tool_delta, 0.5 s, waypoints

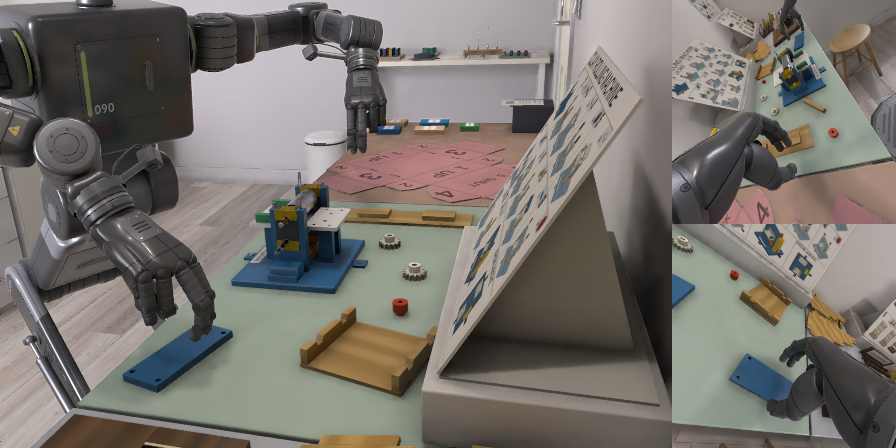R -207 351 657, 2 100 -1, 87 -2 -49, 61, tips 15 9 124, 24 85 125, 6 85 125, -10 40 66, -21 39 59. L 29 279 1204, 0 100 0, 2 0 100, 26, tips 15 -26 124, 24 -67 125, 6 -67 125, -10 -40 66, -21 -39 59. Base. Camera 402, -2 34 94, 100 5 0

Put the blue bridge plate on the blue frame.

R500499535500500499501t500500500i500500500m500500500r500500500l500500500 L500500500501500502499t500500500i500500501m500500500r500500500l500500500 B500500500
